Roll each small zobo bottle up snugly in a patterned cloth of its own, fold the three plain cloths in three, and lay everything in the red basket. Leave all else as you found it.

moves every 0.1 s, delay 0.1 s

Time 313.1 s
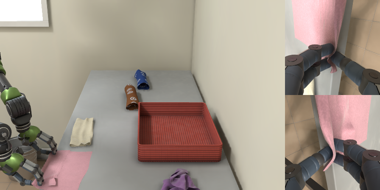C521 R408689520575567500567425499000t500493646i512506647m488505647e330591467 L407689574574567499433574501000t500505646i512494648m488493647e329591627

Lt500487494i500513495m500510496
Lt500486493i500513494m500511495
R498499499500500501500 L497500501500500501500i500514494
R495498499500500503500 L494498501500500502500t500485492i500515493m500512494
R492495499500500504500 L490495501501500504500t500484492m500513494
R490493500500500506500 L486493500501500506500t500483491i500516493
R488491500500500507500 L484490500501500508500t500482491m500514494
R487489500500500509500 L483488500500500509500t500482490i500517492
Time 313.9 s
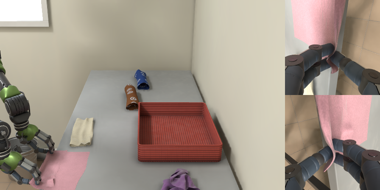C521 R405688520571570500570429499000t500493646i512505647m488505647e329590466 L404688574571570500430571501000t500505646i512494648m488494647e329590628

R488489500500500510500 L485487501500500510500t500481490m500515493
R489489500500500510500 L486487501500500510500t500480489i500518491
R492489500500500510500 L489487501500500510500i500519491m500516493
R495489500500500510500 L493486500500500510500t500479488m500517492
R500488499500500511500 L499486500500500511500t500478487i500520490
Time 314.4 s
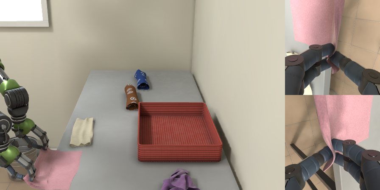C521 R400684520561579500579439499000t500493646i512505647m488505647e327589465 L399683574561579499421561501000t500505646i512494648m488494647e326589630

R503488499500500511500 L504485500500500511500t500477487m500518491
R506487499500500511500 L507485500501500511500t500477486i500521489
R507487500500500510500 L509484500501500510500t500476486
R508487500500500510500 L510486500501500510500t500475485i500522488m500519490
R508488500500500510500 L511487500500500510500i500523488m500520490
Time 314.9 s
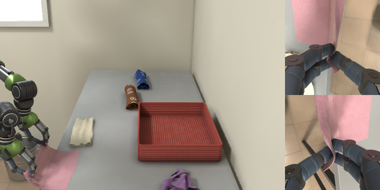C521 R402679520549587500587451499000t500493646i512505647m488505647e325590471 L400677574549587500413549501000t500505646i512494648m488494647e324590625

R508490499500500510500 L511489501500499510500t500474484m500521489
R508492500500500510500 L510491500500499510500t500473483i500524487
R506494499499500510500 L509492500500500510500m500522488
R506495500500500510500 L508493500501500510500t500472482i500525486
R505495499500500511500 L507494500501500511500t500471481m500523487
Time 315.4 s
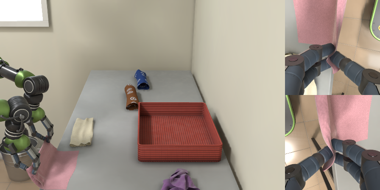C521 R404676520538593500593462499000t500493646i512505647m488505647e328593478 L403674574538593500407538501000t500505646i512495648m488494647e328593617

R506495499500500511500 L507495501501500511500
R506497499500500511500 L507496501500500511500
R507498500500500510500 L508497501500500510500
R507500500500500509500 L509499500500500509500
R508503500499500509500 L509503500500500509500
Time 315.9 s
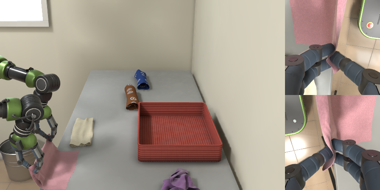C521 R407674520523597501597477499000t500493646i512505647m488505647e335595483 L406672574522597500403522501000t500505646i512495648m488494647e334595611

R507505499499500507500 L509505500500500507500
R506506499500500506500 L507507500500500506500
hold
R502502500 L502503501
hold
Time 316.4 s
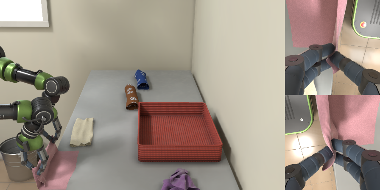C521 R409676520514599501599486499000t500493646i512505647m488505647e341596487 L410674574514599499401514501000t500504646i512495648m488494647e342596607

hold
hold
R501503499 L502503500501500500500
R504506499499500501500 L505506500501500501500
R510507499499500502500 L511508500501500502500
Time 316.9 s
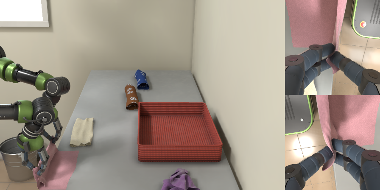C521 R409677520514599501599486499000t500493646i512505647m488505647e342596488 L410674574513599500401513501000t500504646i512495648m488494647e342596606

R515506499500500503500 L517507500500500503500
R519505499500500504500 L521506500500500504500
R520504499500500504500 L524505500
R521505499500500503500 L524506500500500503500
R521505500500500503500 L523507500500500503500
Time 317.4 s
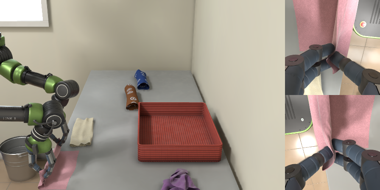C521 R415679520509600500600491499000t500493646i512505647m488505647e350597491 L416677574509600500400509501000t500504646i512495648m488494647e351597603

R520506500 L522509500
R519508499500500502500 L521511500501500502500
R518510499500500502500 L519514500501500502500
R517512499500500502500 L517515501501500502500
R513512500 L514515501500500502500
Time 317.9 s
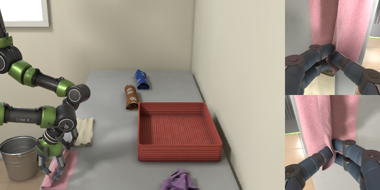C521 R424682520505600501600495499000t500493646i512505647m488505647e360597494 L426681573505600500400505501000t500504646i512495648m488494647e362596599

R510511500499500501500 L510513501
hold
R502504499
L500502500
L499501500
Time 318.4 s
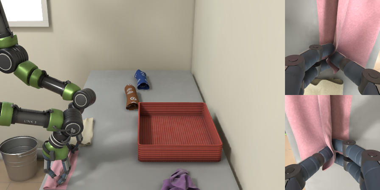C521 R427685520503600500600497499000t500493646i512505647m488505647e366596496 L429685574503600500400503501000t500504646i512495648m488494647e369595597

hold
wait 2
R501500500t500526484i500480489m500478488 L501501500t500475484i500523487m500521489
R503500500t500516491i500489494m500488493 L503501500t500486492i500514493m500512494
R505501499t500498498i500504499m500503498 L505501500t500504499i500498498m500498499
R505501499t500497500i500504500m500503499 L505500501t500504500i500498499m500498500
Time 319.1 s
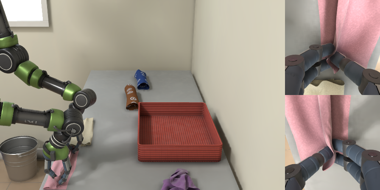C521 R428685520503600500600497499000t500493646i512505647m488506647e367596496 L430685574503600500400503501000t500505645i512495648m488494647e370595597

R505500499t500489500i500511500m500511500 L505500500t500513500i500489499m500490500
R505500500t500492501i500507500m500508501 L505500500t500508500i500493499m500494500
R505499501t500490500i500509500m500509500 L505500500t500510500i500490500m500490500
R505499501t500496500i500504500m500504500 L505500500t500503500i500496500m500496500
R505499500t500495500i500506500m500506500 L505499500t500506500i500494500m500493500
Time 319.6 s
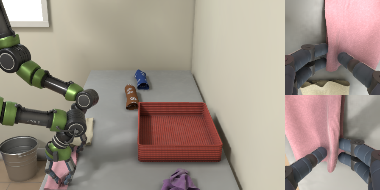C521 R430686520504600500600496499016t500482645i512516646m488516646e369595497 L432686574503600500400503501015t500517645i512485646m488485647e372595596

R505500500t500496500 L505499500i500495500
R506500500t500495500i500505500m500505500 L506499500t500505500i500494500m500494500
R506500500t500496500i500504500m500504500 L506500500t500504500
R506499500t500496500i500505500m500505500 L506500500t500505500i500495500m500495500
R506499500t500496500i500504500m500504500 L506500500t500504500i500496500m500496500
